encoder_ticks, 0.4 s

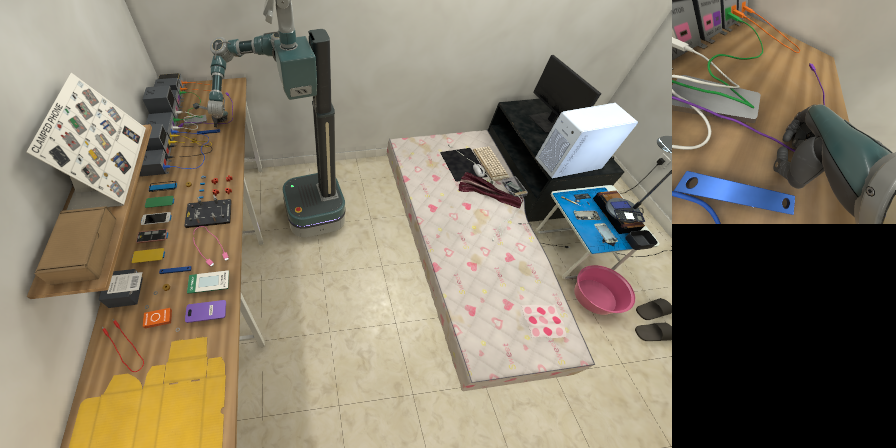R joints 80 29 -116 98 -117 99 7, 492 -172 -4, 24 -7 -97, -26 -96 0, 2, tips 18 35 106, 18 60 108, 6 43 74, -10 40 66, -22 39 59. Torso joints 700. Base. Camera 262 1647 1305, -15 -58 -80, -97 26 -1
2960,2379,731,3158,721,3176,2122,2,18,35,106,18,60,108,6,43,74,-10,40,66,-22,39,59,700,0,0,2048

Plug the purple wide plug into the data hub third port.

2956,2378,729,3152,719,3171,2120,0,17,38,107,18,55,108,6,43,75,-10,41,66,-21,39,60,700,0,0,2048
